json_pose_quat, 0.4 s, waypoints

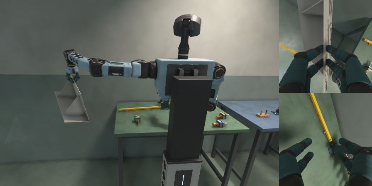R 484 1 190, 76 18 -63, 65 -30 70, 58, tips 18 -37 131, 19 37 131, -19 37 131, -19 -37 131. L 370 754 408, 36 11 -93, 47 -88 8, 0, tips 19 7 129, 19 -6 131, -19 -6 130, -19 7 130. Base. Camera -838 363 697, 94 -11 -31, -11 -99 3
{"right": {"position": [0.484, 0.001, 0.190], "rotation": [0.184, 0.705, 0.562, 0.391], "gripper": 0.058, "thumb": [0.018, -0.037, 0.131], "index": [0.019, 0.037, 0.131], "middle": [-0.019, 0.037, 0.131], "ring": [-0.019, -0.037, 0.131]}, "left": {"position": [0.370, 0.754, 0.408], "rotation": [0.006, -0.950, -0.245, -0.192], "gripper": 0.000, "thumb": [0.019, 0.007, 0.129], "index": [0.019, -0.006, 0.131], "middle": [-0.019, -0.006, 0.130], "ring": [-0.019, 0.007, 0.130]}, "base": [0.000, 0.000, 0.000]}

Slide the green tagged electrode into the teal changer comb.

{"right": {"position": [0.483, 0.001, 0.191], "rotation": [0.184, 0.705, 0.562, 0.392], "index": [0.019, 0.038, 0.131], "middle": [-0.019, 0.038, 0.131], "ring": [-0.019, -0.038, 0.131]}, "left": {"position": [0.369, 0.754, 0.409], "rotation": [0.006, -0.950, -0.245, -0.194], "thumb": [0.019, -0.009, 0.121], "index": [0.018, 0.019, 0.116], "middle": [-0.020, 0.018, 0.115], "ring": [-0.020, -0.025, 0.106]}, "base": [0.003, 0.013, 0.226]}
